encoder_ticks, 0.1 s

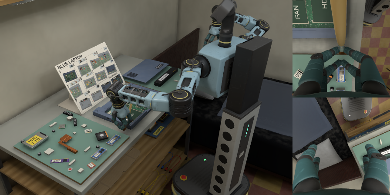R joints 113 85 -81 135 115 -110 -24, 300 -291 1043, 0 0 -100, 20 98 0, 112, tips 19 -66 131, 19 66 131, -19 66 131, -19 -66 131. L joints 94 127 -97 111 97 -87 -1, 224 546 877, 4 -17 -98, -97 -26 0, 6, tips 19 12 130, 19 -10 132, -19 -5 130, -19 5 129. Torso joints 636. Base. Camera -671 1227 1740, 62 -58 -53, -69 -73 0
3334,3016,1121,3588,3354,796,1778,112,19,-66,131,19,66,131,-19,66,131,-19,-66,131,3112,3488,947,3306,3147,1053,2032,6,19,12,130,19,-10,132,-19,-5,130,-19,5,129,636,0,0,2048

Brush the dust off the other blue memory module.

3334,3016,1121,3588,3354,796,1777,112,19,-66,131,19,66,131,-19,66,131,-19,-66,131,3105,3493,1009,3347,3150,1007,2073,0,19,-1,125,19,10,121,-19,10,121,-19,-10,121,636,0,0,2048
